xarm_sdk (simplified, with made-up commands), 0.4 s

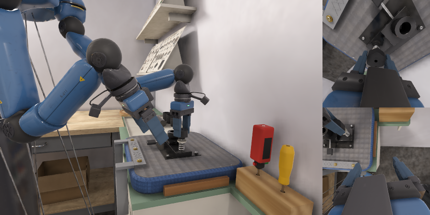R 483 -265 220, 47 23 -85, 44 -90 0, 94. L 593 -48 151, 0 0 -100, 67 74 0, 51. Base. Camera 491 -733 368, 3 98 -17, 100 -3 1
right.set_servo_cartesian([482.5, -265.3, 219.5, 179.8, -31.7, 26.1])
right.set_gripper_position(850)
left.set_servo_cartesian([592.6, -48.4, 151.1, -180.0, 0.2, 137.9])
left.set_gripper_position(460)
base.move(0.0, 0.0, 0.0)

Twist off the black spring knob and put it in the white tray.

right.set_servo_cartesian([482.3, -265.2, 219.6, 179.8, -31.7, 26.1])
left.set_servo_cartesian([593.4, -48.7, 155.1, -180.0, 0.3, 137.8])
left.set_gripper_position(374)
base.move(-0.2, 0.1, 0.0)
